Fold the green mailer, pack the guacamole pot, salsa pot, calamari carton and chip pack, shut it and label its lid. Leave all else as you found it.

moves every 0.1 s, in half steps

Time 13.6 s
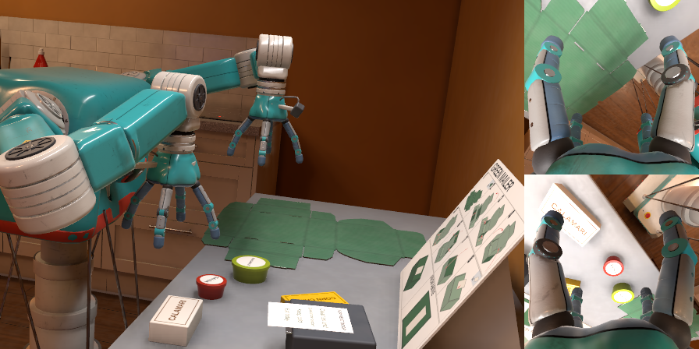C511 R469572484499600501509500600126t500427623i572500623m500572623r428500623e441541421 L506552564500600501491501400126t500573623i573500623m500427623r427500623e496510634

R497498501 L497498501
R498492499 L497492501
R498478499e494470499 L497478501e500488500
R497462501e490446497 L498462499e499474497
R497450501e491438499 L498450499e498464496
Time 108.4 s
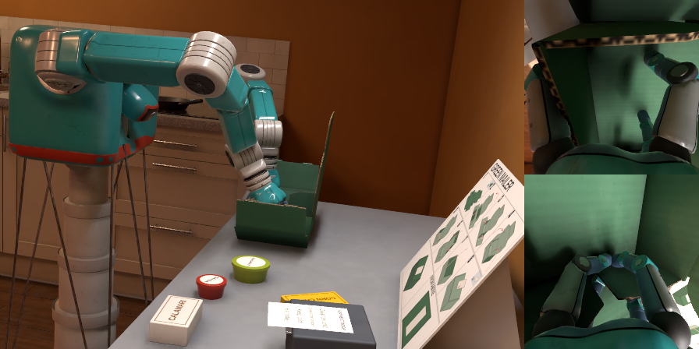C511 R521602577550586493549464421004t500492623i507500622m500509622r493500623e476508530 L509602621503600498581499559090t500555623i551500623m500451623r436500623e493524687

hold
R508524498499500502500
R508526498500500507500
R508526498500500507500
R508526498
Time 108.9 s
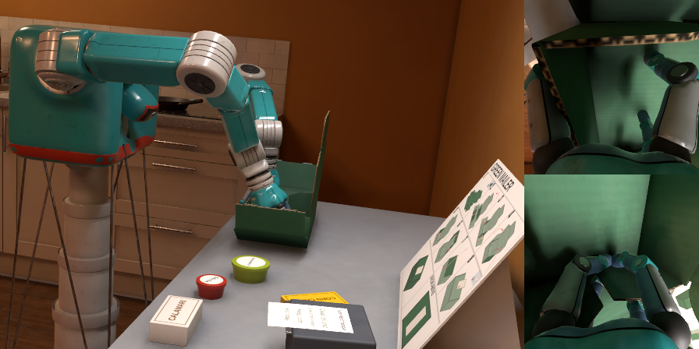C511 R521603577547588493551467421004t500492623i507500622m500509622r493500623e476508530 L509602621503600498581499559090t500555623i551500623m500451623r436500623e493524687

hold
L500532504
hold
hold
L489490507507500509500t500492501i492500501m500506501r509500502
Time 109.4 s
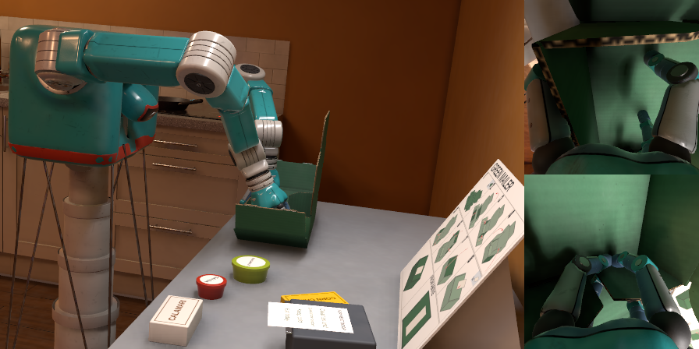C511 R521603577547588493551467421004t500492623i507500622m500509622r493500623e477508530 L509602621503600498581499559090t500555623i551500623m500451623r436500623e493524687

L480448509509500512500
L484410507t500492500i490500500m500509500r512500502
L485402510502500504500t500493499i491500499m500508499r510500500
L491426511t500502499i496500500m500503499r498500498
L500466507t500495500i491500500m500510500r503500498
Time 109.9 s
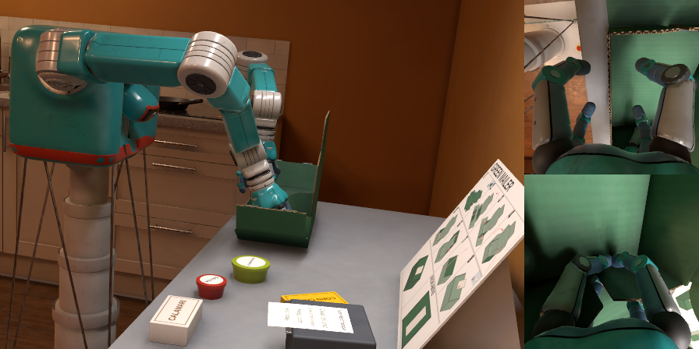C511 R522603578547588494551467421004t500493623i507500622m500509622r493500623e476508530 L504583624498600502581500559071t500544623i540500623m500460623r448500625e494513692

Lt500492500i488500500m500512500r506500498
Lt500488500m500512500r509500499
R503500499500500500500 L503500499t500488500i495500500m500506500r511500500
Lt500490500i496500500m500503500r512500500
Lt500495500i498500500r512500500
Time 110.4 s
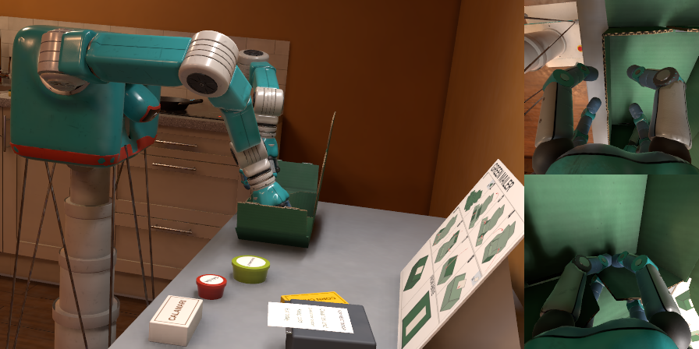C511 R522602578547588494551468420004t500492623i507500622m500509622r492500623e476507529 L505583624497600502581501559047t500531623i530500623m500471623r458500623e494512692

Lt500496500m500501500r512500500
Lt500496499i494500498m500506498r507500499
Lt500483493i478500490m500523490r520500493
R499514497499500502500 L506472522492500498500t500499500i501500500m500499500r504500500
R499528495496500502500 L517430554480498498500t500504501m500495502r502500501
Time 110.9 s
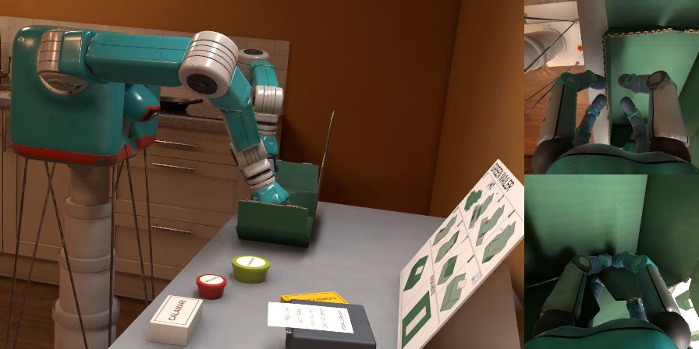C511 R522602578547588494551467421004t500492623i507500622m500509622r492500623e476507530 L506580626498600500581502559021t500519620i516500618m500484619r477500620e494511696

R499530495 L532422582469498500500
L546446595462500505500i506500502m500494502
R500528493 L554468600458500508500
L559476605455500508500e443518627
L556484601454500507500
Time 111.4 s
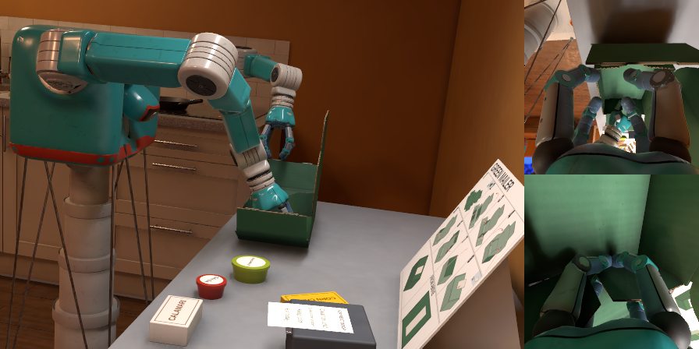C511 R522603578547588493551466421003t500493622i507500622m500509622r492500623e476508530 L517566652495593465580525555041t500528623i528500623m500473623r473500623e484510732

L553494590456500507500
L549520583458500508500
L545552576460500509500
L535578558466500506500
L522594529475500503500
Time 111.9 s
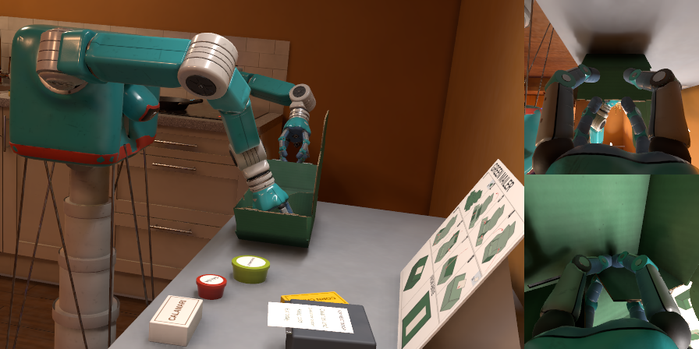C511 R522603578548588493551466421003t500493622i507500622m500509622r492500623e476508530 L529574673490573432577549541042t500528623i528500623m500473623r473500623e473526745

L509594501485500502500e500562481
L500586477493500500500e505548475
L494562455
L492532432500500500500
L490498424
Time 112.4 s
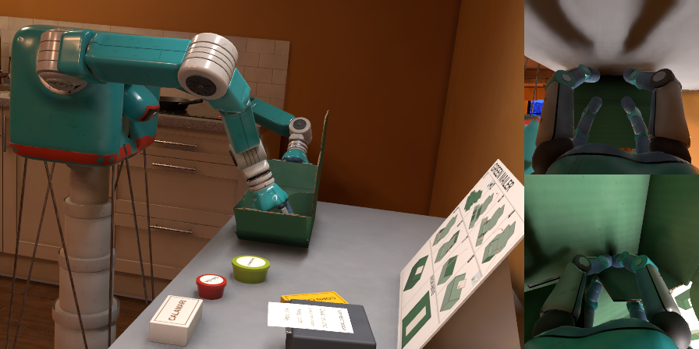C511 R522603578548588493551466421003t500493622i507500622m500509622r492500623e476508530 L529593665489567426577552536042t500528623i528500623m500473623r473500623e474539738

L490468427
L492456432e519478483
L493464438e520478482
R500524493499500502500 L494474440r499500500e520484479
R499518495498500499500 L493482445503500499500
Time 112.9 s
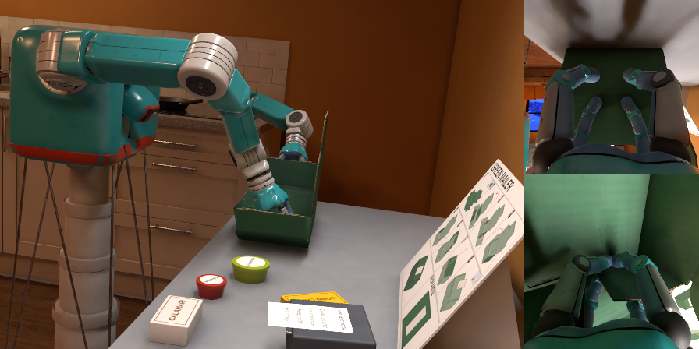C511 R522603578548587493551466421003t500493622i507500622m500509622r492500623e476508530 L526585647489567427577552536041t500528623i528500623m500473623r473500623e480535733

R499514495498500496500e499522495 L495490450507500500500
R499508495499500495500e495526485 L495498457510500499500
R498506496499500495500 L494504464515500498500r499500501
L492512470525500497500
L493520477531502495500m500497501r496500502
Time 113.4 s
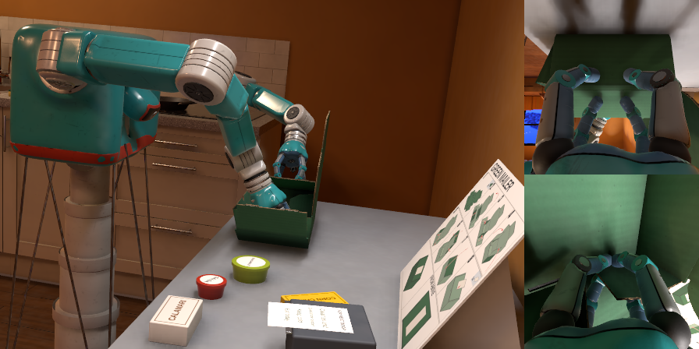C511 R522602577551585492549463421004t500492623i507500622m500509623r492500623e476511528 L525584637491576436578546543040t500528623i528500623m500474622r475500621e485529725

L492530481535502495500
R501506503 L494540483543500495500m500496502r494500503
L493550484547500495500m500496503r494500504
L495558485549498485500m500496505r492500506
L499564486551496465500m500496506r489500507
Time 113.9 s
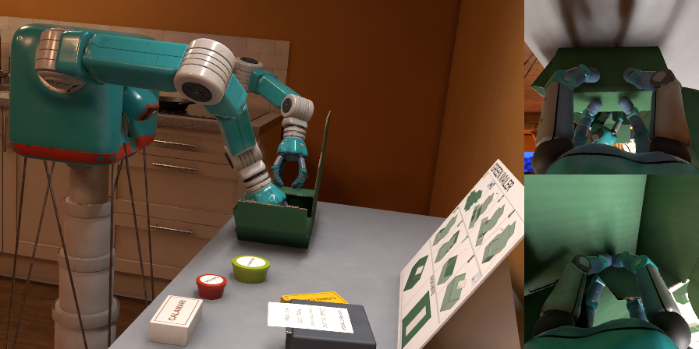C511 R522602577552585492548463421004t500492623i507500622m500509623r493500623e476511528 L526584635500594465581521556041t500528623i528500623m500473618r479500618e491517714

R504502498500500500500 L504502500494500506500m500496508r486500508
Lm500493511r484500508
L509510508490500508500m500490507r489500504
Lr502500499
Lm500496502r506500497
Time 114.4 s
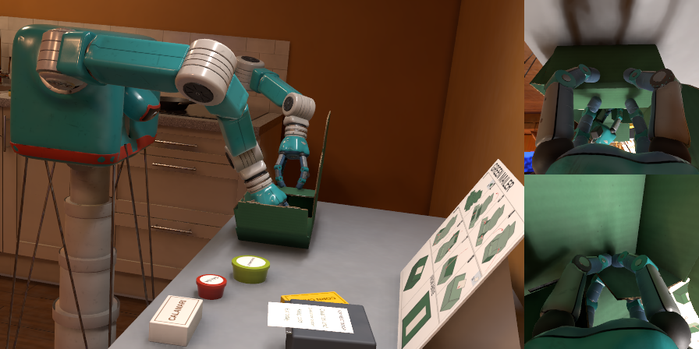C511 R522602576552585492548463420004t500492623i507500622m500509623r493500623e476511527 L527583635498592461580525554043t500528623i528500623m500471625r465500627e490517715

Lr507500496
Lm500497501r504500498
Lm500498500r502500499
R502502501 Lm500499500
R502504501499500502500 Lm500499500
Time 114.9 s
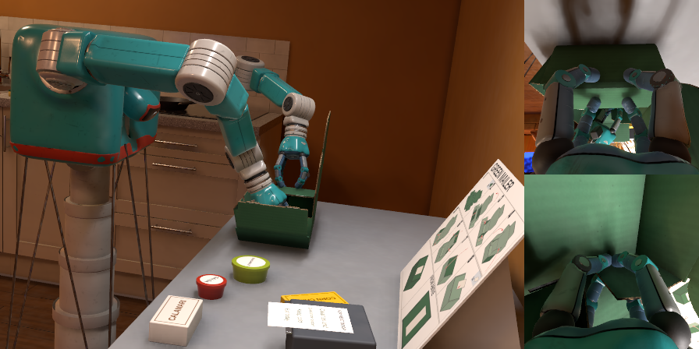C511 R522602576551585492548463420004t500492623i507500622m500509623r493500623e476511527 L527583635498592461580525555044t500528623i528500623m500470625r472500623e490517715

R502508501501500505500
R502512501501498510500 Lm500500499
R503516499501498510500
R503518499501498510500 Lm500500499
hold
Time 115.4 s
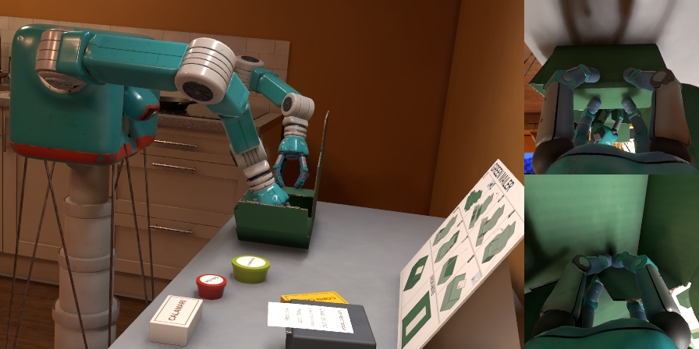C511 R522603577547588493550467420004t500493623i507500622m500510622r492500623e476510528 L526583635498592462580524555043t500528623i528500623m500471623r472500623e491517715

R500520500
Lm500501500
hold
hold
L487508502t500507500i507500500m500493500r494500500
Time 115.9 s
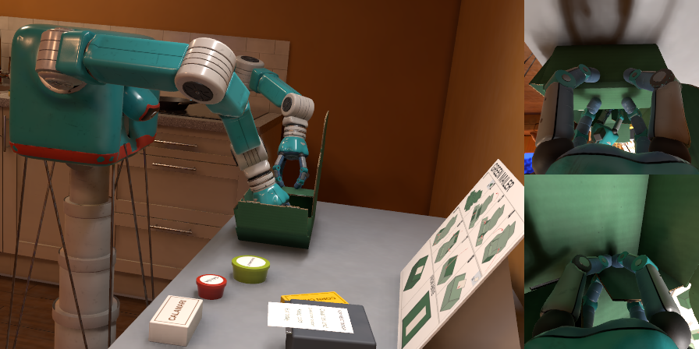C511 R522603577546588493550467420004t500493622i507500622m500510622r492500623e476510528 L526583635498592462580524555043t500528623i528500623m500471623r472500623e491518715

L472508500499502502500t500514500i514500500m500484500r486500500
R501520498 L465506500m500480500r487500500
L465504500t500508500m500481500
L465504500498500499500m500487500
L465502500
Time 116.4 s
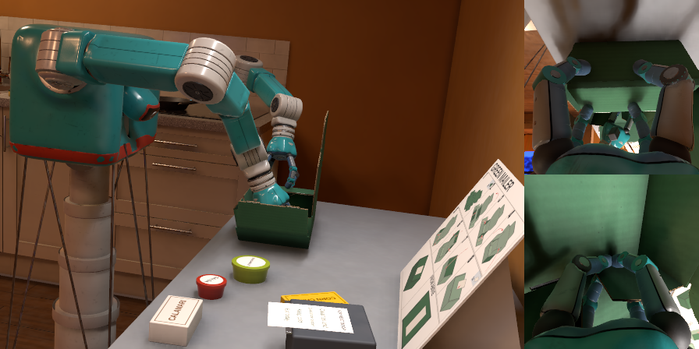C511 R522603577546588493550467420004t500493622i507500622m500510622r492500623e476510528 L517584634498592460580525554075t500541623i541500623m500452622r459500623e489517719

L462502501498502499500m500497500
L459502499m500504500
L460502501499500497500m500508500
L464504502499500497500
L477506500499500495500
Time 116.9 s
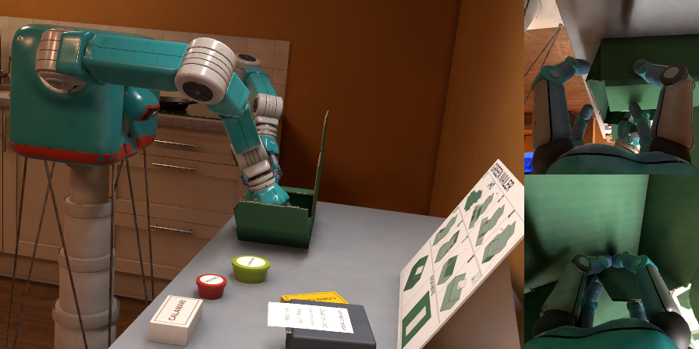C511 R522603577546588493550467420004t500493622i507500622m500510622r492500623e476510528 L506585634500591459581524553073t500542623i541500623m500455623r457500623e488517723

L488506500497500489500r502500500
L496510500495500476500r503500500
L497514501495500462500
L496516500494500452500
L497516498492500447500r504500500e479568523
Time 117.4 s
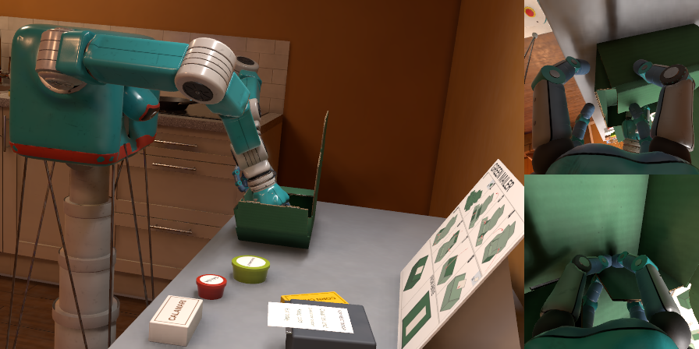C511 R522603577546588493550467420004t500493622i507500622m500510622r492500623e476510528 L504588634525586455585503552071t500542623i541500623m500457623r456500623e486520727

L499510497495500462500e480568518
L501502498498500485500r505500500
hold
hold
hold
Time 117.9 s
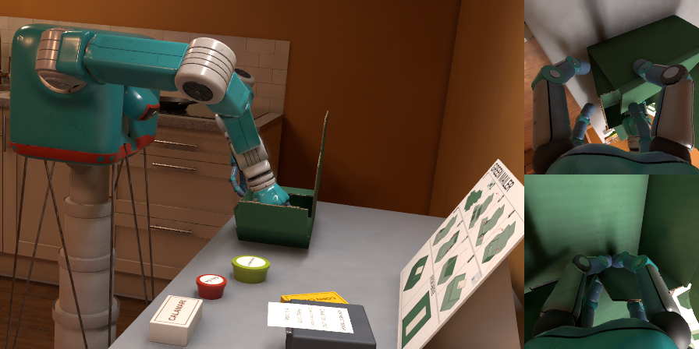C511 R522603577546588493550467420004t500493622i507500622m500510622r492500623e476510528 L504589634539579452585490552071t500542623i541500623m500457623r458500623e483529729

L507502500
L512502500r504500500
L514500499
L514500499
L514500497
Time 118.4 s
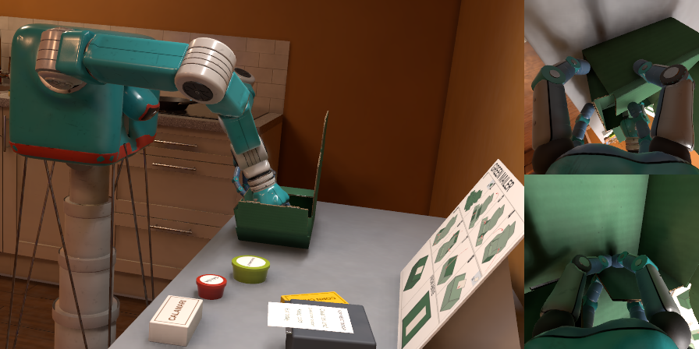C511 R522603577546588493550467420004t500493622i507500622m500510622r492500623e476510528 L506589634539579452585490552071t500542623i541500623m500457623r459500623e483528729

L514500497
L514500497m500501500
L515502498m500502501r501500501
L515502498
L513502498m500503501r500500501
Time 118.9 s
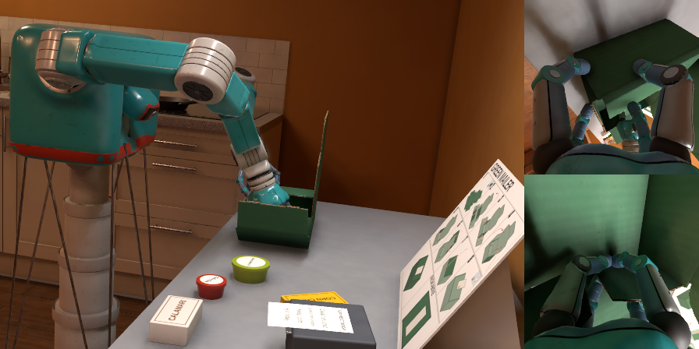C511 R522603577546588493550467420004t500493622i507500622m500510622r492500623e476510528 L509589634539579452585490552072t500542623i541500623m500456623r460500624e484527728

hold
Lm500504500
Lr500500499
Lm500504500
L505500499m500504500r499500499
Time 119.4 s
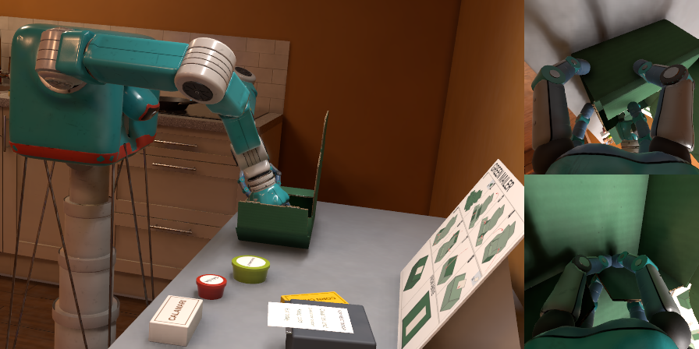C511 R522603577546588493550467420004t500493622i507500622m500510622r492500623e476510528 L510589633539579452585490552071t500542623i541500623m500457623r459500623e484527728

L508500498m500505500
L511502497
hold
hold
hold
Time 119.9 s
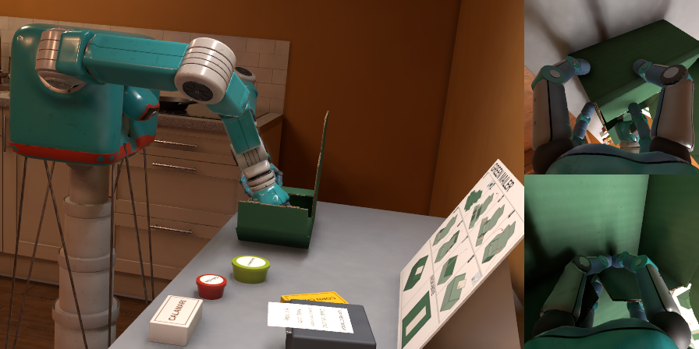C511 R522603577546588493550467420004t500493622i507500622m500510622r492500623e476510528 L511589633539579452585490552070t500542623i541500623m500458623r458500623e484527728

R500522500498500499500
R498524499497500493500
R498524499497498489500
R499524497499498490500
R499524497498498492500
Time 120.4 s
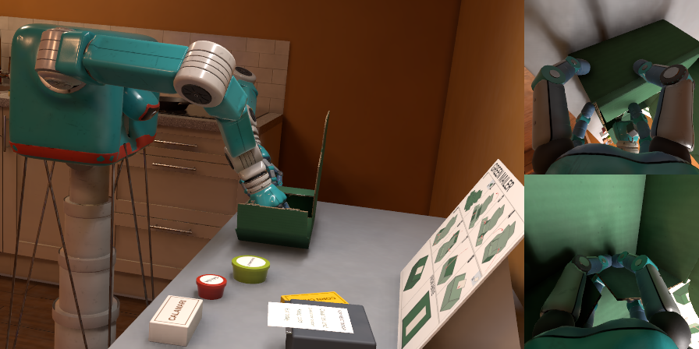C511 R522603577552585492548463420004t500493622i507500622m500510623r493500623e475512527 L511589633539579452585490552070t500542623i541500623m500458623r458500623e484527728

Lr501500501
hold
Lm500504499
hold
hold
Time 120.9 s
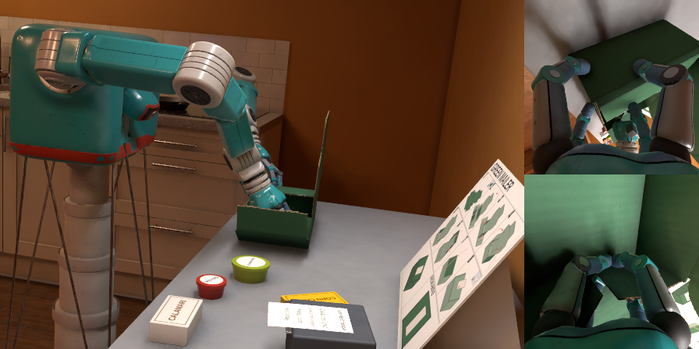C511 R522603577553584493548463420004t500493622i507500622m500510623r493500623e475512526 L511589633539579452585490552070t500542623i541500623m500458623r458500623e484527728

L501494503504498516500t500492500i492500500m500501500
L497488505506498534500t500488500i488500500
L498484503506500541500t500488500i488500500m500499500r501500499
L498486503504500544500t500497499i493500499m500509499r511500498
L501484503502502543500t500499499i496500498m500510499r514500497
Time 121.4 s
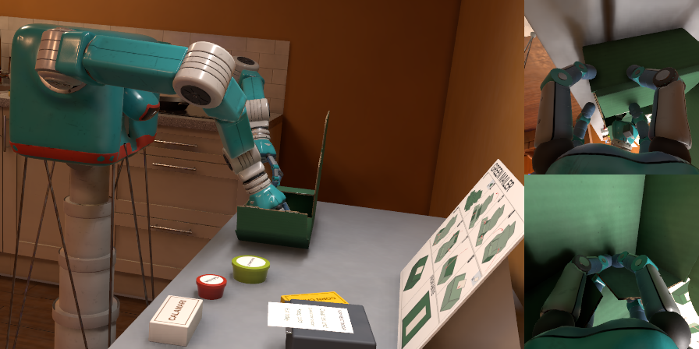C511 R522603577554584493548463420004t500493622i507500622m500510623r493500623e475512526 L510586635516588455584512553059t500532623i532500623m500460623r458500623e487518725

L505486503500502542500t500496498i493500498m500514498r518500497
L512492503496500530500t500495499m500509499r511500499
L522498502490500517500t500494499i493500499m500507499r507500500
L538500499488500512500t500497500i495500499m500503500r503500500
L549502496489500507500
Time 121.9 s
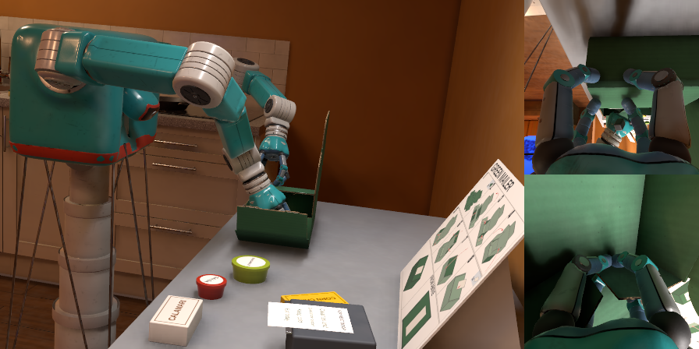C511 R522603577554584493548463420004t500493622i507500622m500510623r493500623e475512526 L514584635494587450579535550042t500527622i527500622m500471622r473500621e487520724

L547504495491500504500
L541504494491500504500
L536506494492500502500
L532508493491498499500
L520508493
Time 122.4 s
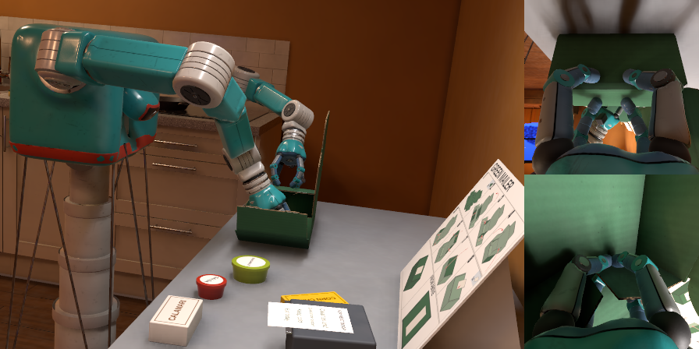C511 R522603577554584493548463420004t500493622i507500622m500510623r493500623e475512526 L524584634491581443579541546041t500527622i528500622m500473622r474500621e487526721

hold
L504504498500500500500
L502504497
hold
hold
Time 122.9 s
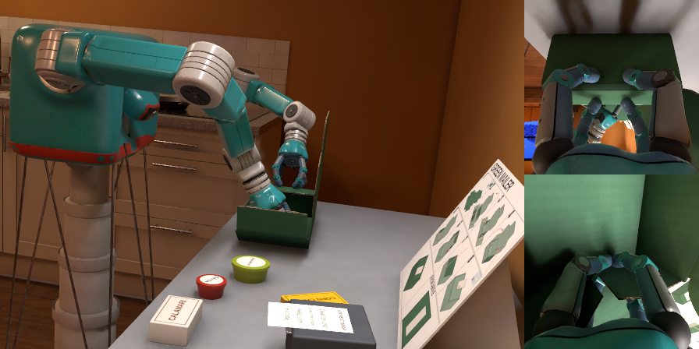C511 R522603577554584493548463420004t500493622i507500622m500510623r493500623e475512526 L525585634491581442579541546041t500527622i528500622m500472622r474500621e487527721

L502508497504498500500
L502512497510498499500
L503514495513500498500
L502516497513500498500
L502516497513498498500e509486482
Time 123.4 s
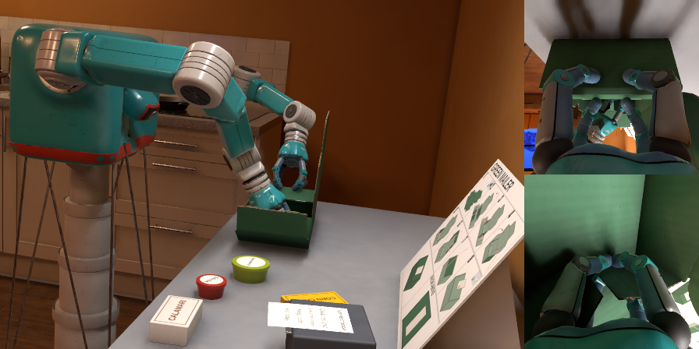C511 R522603577554584493548463420004t500493622i507500622m500510623r493500623e475512526 L526586634492585448579537549041t500527622i527500621m500472622r474500621e488525718

L500516496515498498500
L500516496515500498500
L500516496514500499500
hold
hold
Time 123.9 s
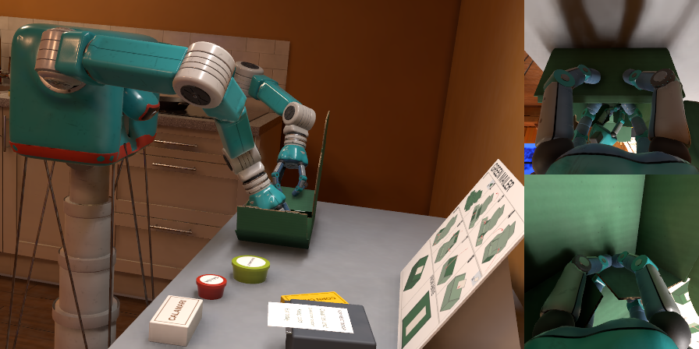C511 R522603577554584493548463420004t500493622i507500622m500510623r493500623e475512526 L526589633494590458579530553041t500527622i527500621m500472622r472500621e490522714

hold
L499512497513500498500
L500516496523500497500
L502516497524498491500
L503514495524498484500i498500500m500502500
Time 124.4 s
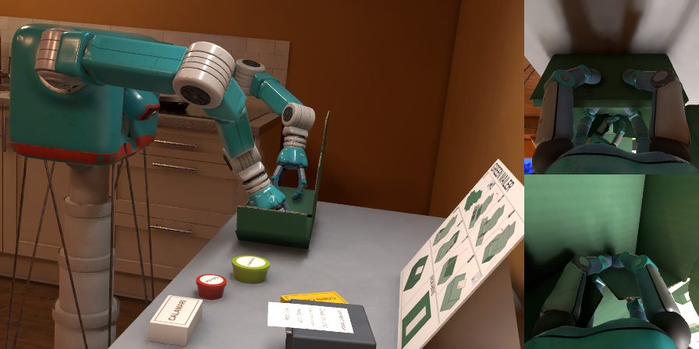C511 R522603577554584493548463420004t500493622i507500622m500510623r493500623e475512526 L526591633497595469580521556041t500527622i526500621m500472622r472500621e492520709

L506514494523498474500t500499499i496500499m500504499r502500499
L510512494519498467500t500498499i495500498m500505498r503500499
L509506496511498478500t500493498i490500497m500510497r508500498
Lt500493499i489500497m500511497r509500498
Lt500493499i489500497m500511497r509500498
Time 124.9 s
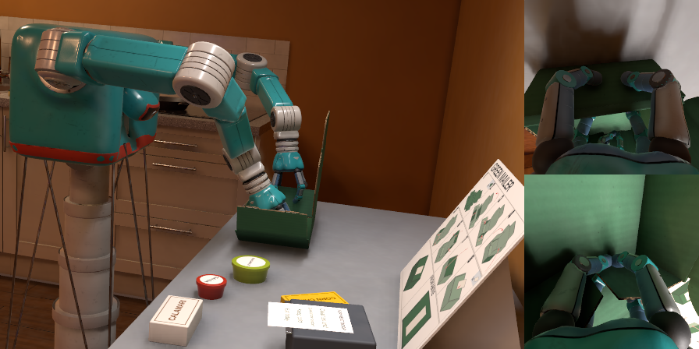C511 R522603577554584493548463420004t500493622i507500622m500510623r493500623e475512526 L527593633514597482581499559034t500523621i523500621m500476621r478500620e493516704

Lt500493498i487500496m500511497r508500498
Lt500491497i486500495m500511496r508500497
L502500497500500496500t500490496i483500493m500511496r508500497
L504502498505500484500t500490496i482500492m500511496r509500496
L507502500508498475500t500490496i482500492m501512495r510500496
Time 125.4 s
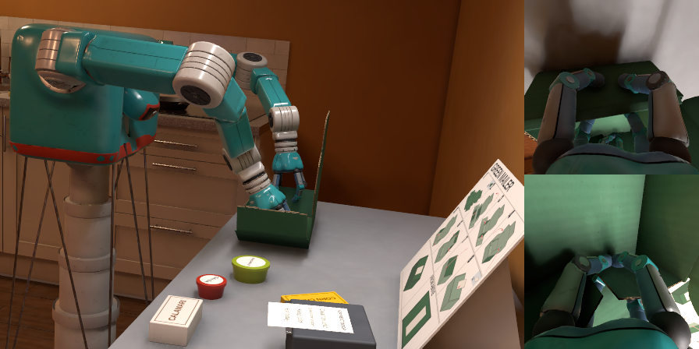C511 R522603577554584493548463420004t500493622i507500622m500510623r493500623e475512526 L528593633519597484580494559025t500520621i520500621m500480620r483500619e493515704

L507502500506496471500t500490496m500514494r511500495
L509502501504496470500t500490495i483500492m500515493r512500494e502488489
L509502501502498469500t500490495i482500491m500516492r512500493
L510502499500498469500t500489494i481500490m500517491r513500492
L510500499496498472500i481500490m500518491r514500492
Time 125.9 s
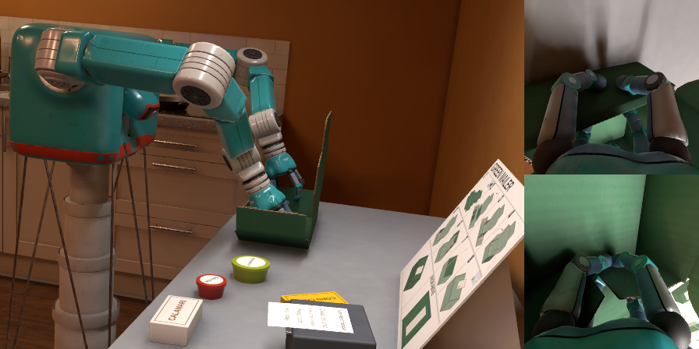C511 R522603577554584492547462420004t500493622i507500622m500510623r493500623e475512527 L529593633544589488574471560021t500517620i518500620m500482619r485500619e493513702

L508500498497500477500t500489493i480500489m500519490r515500491
L507500497498500485500t500488493i479500488r516500490
L507500497499500490500i478500487m500520489r516500490
L507498497t500487492i477500486m500521488r517500489
L507498497499500495500i476500486m500522487r518500488
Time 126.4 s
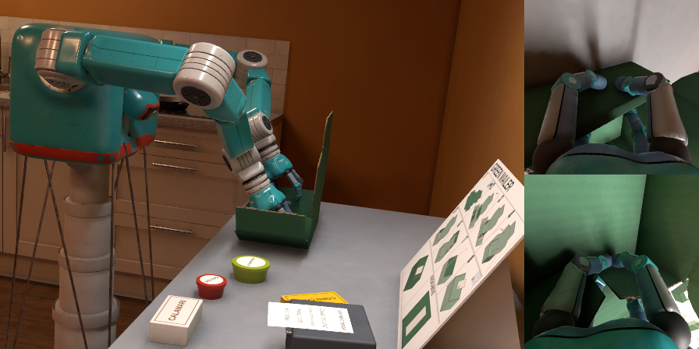C511 R522603577555583492546462420004t500493622i507500622m500510623r493500623e475513527 L529594633554583487571464561019t500516620i517500619m500483619r485500619e493514703

L507496497t500486491i476500485r519500487
R498524499 Lt500485491i475500485m500523486r520500487
Lt500485490i474500483m500524485r521500486
Lt500484490i473500482m500525484r522500485
Lt500484489i472500481m500526483r522500484
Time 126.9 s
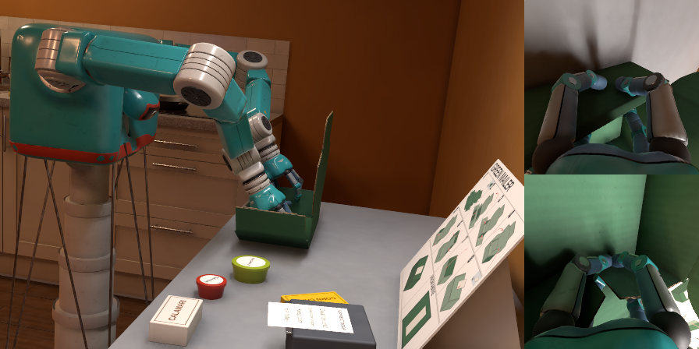C511 R522603577555583492546462420004t500493622i507500622m500510623r493500623e475513527 L530594633555583487570463561018t500515619i517500619m500484619r486500619e493514703

Lt500483489i471500480m500526482r523500483
Lt500485491i474500484m500523485r520500486
L507496497t500491495i481500490m500516491r513500492
L505498496t500495497i487500494m500510495r507500496
L505500496t500498499i491500497m500505498r503500498
L505502496t500500499i494500499m500502500r499500500
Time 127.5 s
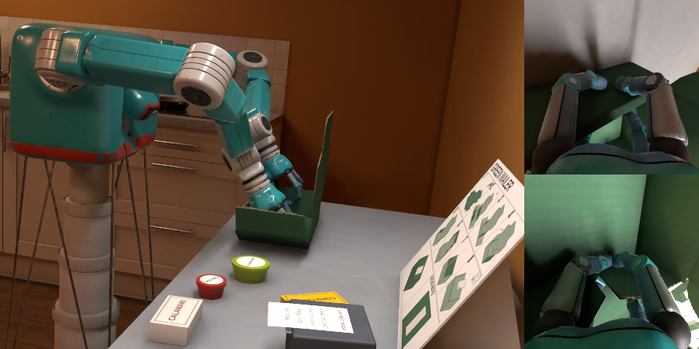C511 R522603577555583492546462420004t500493622i507500622m500510623r493500623e475513527 L530594633555582487570463561018t500516620i517500619m500484619r486500619e493515703

L505506499498500496500t500501500i497500499m500500501r497500500
L505512499496500495500t500502501i498500500m500499501r496500502
L504518500495502497500t500502501i499500500m500498501r496500502
L504522500493504496500t500502501i501500500
L505526503492504493500t500502501i500500501m500498501r497500501
